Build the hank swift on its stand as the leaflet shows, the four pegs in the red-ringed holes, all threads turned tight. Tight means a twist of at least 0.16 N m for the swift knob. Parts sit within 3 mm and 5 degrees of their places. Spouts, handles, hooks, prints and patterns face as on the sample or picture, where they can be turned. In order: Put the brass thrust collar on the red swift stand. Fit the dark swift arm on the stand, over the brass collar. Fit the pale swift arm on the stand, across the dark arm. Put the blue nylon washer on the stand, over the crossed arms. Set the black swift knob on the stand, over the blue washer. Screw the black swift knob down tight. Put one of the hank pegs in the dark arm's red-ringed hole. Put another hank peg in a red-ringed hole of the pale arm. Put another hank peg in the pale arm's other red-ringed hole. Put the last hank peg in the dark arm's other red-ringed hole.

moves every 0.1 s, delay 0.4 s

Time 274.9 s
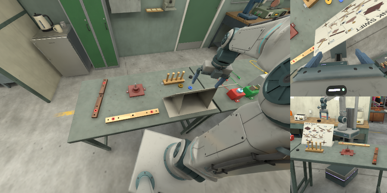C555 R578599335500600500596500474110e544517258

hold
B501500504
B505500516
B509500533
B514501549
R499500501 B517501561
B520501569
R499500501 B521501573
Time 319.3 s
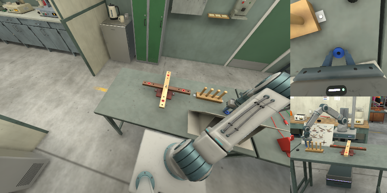C555 R663680332500600500590500457037e608563296

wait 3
R500498500
R500494500
R498489501
R496483501
R490478504
R481473509
R469473514
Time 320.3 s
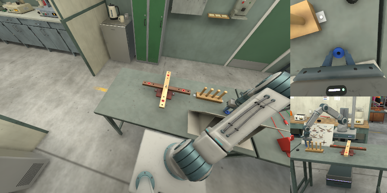C555 R663678332500600500590500457037e608562296

R460475517
R454480520
R452484521
R451488521
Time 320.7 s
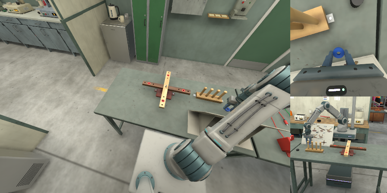C555 R657669335500600500590500457037e603556295

R450489521
R450490521
R450491521
R450491521
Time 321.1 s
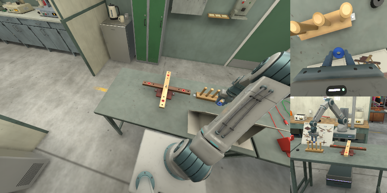C555 R638661343500600500590500457037e591546297

R450491522
R450491522
R451491521
R451490521
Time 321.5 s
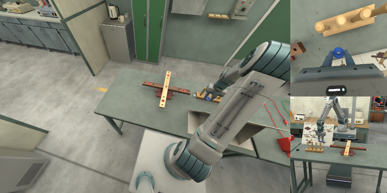C555 R617657352500600500590500457037e579540300

R451490522
R450491522
R450491521
R450491521
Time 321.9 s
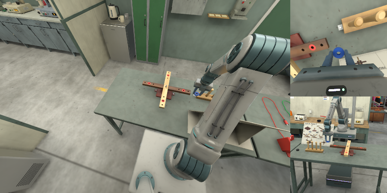C555 R596653361500600499590500457037e568537302

R450491521
R450493521
R450495522
R454499520
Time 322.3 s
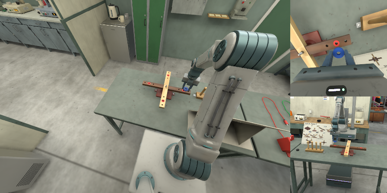C555 R575649370500600500590500457037e557535304

R460503517
R469507513
R479510509
R488511505
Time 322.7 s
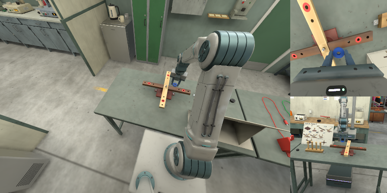C555 R554646379500600499590500457037e548536308

R495509502
R499505501
hold
hold
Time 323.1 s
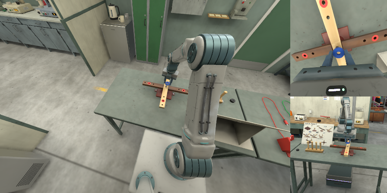C555 R542650384500600499590500457037e542540312

hold
R500501500
R500502500
R500503500
R500504499
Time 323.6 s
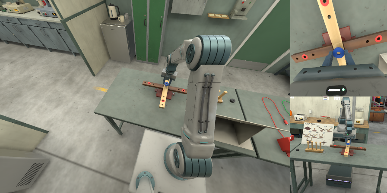C555 R541651384500600500590500457037e542541314

R500505499
R500505500
R500505500
R500505500
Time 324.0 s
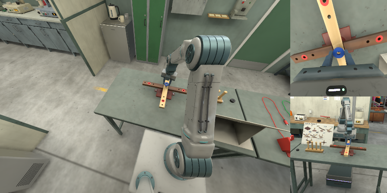C555 R541652384500600500590500457037e542541314

R500505500
R500505500
R500505500
R501505500
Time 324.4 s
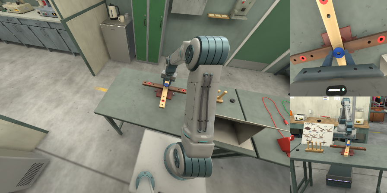C555 R541655384500600499590500457037e542542315

R501505500
R500505500
R500505499
R500505499
